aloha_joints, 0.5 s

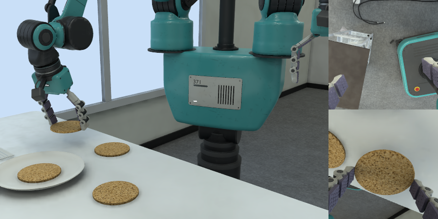R joints 13 55 151 -5 110 -14, 473 -304 65, -36 0 -93, 0 -100 0, 92. L joints 23 15 147 0 90 -23, 373 324 200, 0 0 -100, 0 -100 0, 116. Torso joints 97. Camera 1246 304 363, -89 -37 -27, -39 92 0
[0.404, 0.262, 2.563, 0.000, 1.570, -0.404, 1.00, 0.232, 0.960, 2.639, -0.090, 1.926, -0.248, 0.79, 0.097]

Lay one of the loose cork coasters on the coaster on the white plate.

[0.405, 0.261, 2.563, 0.000, 1.570, -0.405, 1.00, 0.132, 1.154, 2.335, -0.049, 1.924, -0.141, 0.70, 0.097]
